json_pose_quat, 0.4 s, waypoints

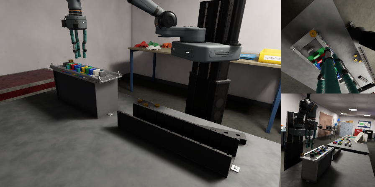R 665 -164 243, -1 0 -100, -79 -61 0, 32. Base. Camera 725 879 408, -35 -86 -36, -93 37 2
{"arm": {"position": [0.665, -0.164, 0.243], "rotation": [0.001, 0.897, -0.442, -0.003], "gripper": 0.032}, "base": [0.000, 0.000, 0.000]}

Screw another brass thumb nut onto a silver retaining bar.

{"arm": {"position": [0.665, -0.163, 0.243], "rotation": [0.002, 0.897, -0.442, -0.002]}, "base": [-0.056, 0.096, -0.003]}
